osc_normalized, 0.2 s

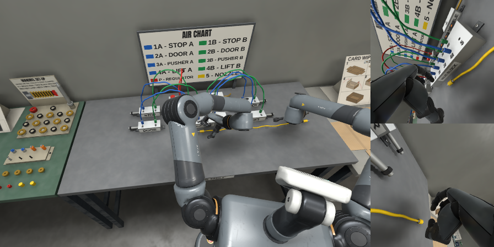R 682 -263 65, 16 -58 -80, 95 -13 29, 9, tips 17 28 108, 26 64 109, 6 44 75, -13 41 66. L 504 228 76, -22 56 -80, -79 -58 -19, 45, tips 17 -4 121, 27 -88 123, 6 -44 75, -13 -41 67. Base. Camera -102 198 854, 62 13 -77, 18 -98 -3

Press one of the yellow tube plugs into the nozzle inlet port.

[0.055, -0.140, -0.026, -0.210, 0.101, 0.142, 0.81, 0.000, 0.000, 0.000, 0.000, 0.000, 0.000, 0.000, 0.000, 0.000, 0.000, 0.000, 0.000, 0.012, -0.076, -0.018, 0.070, 0.226, -0.229, -0.04, -0.001, 0.001, 0.007, 0.000, -0.013, 0.014, 0.000, 0.000, 0.000, 0.000, 0.000, 0.000, 0.000, 0.000, 0.000]
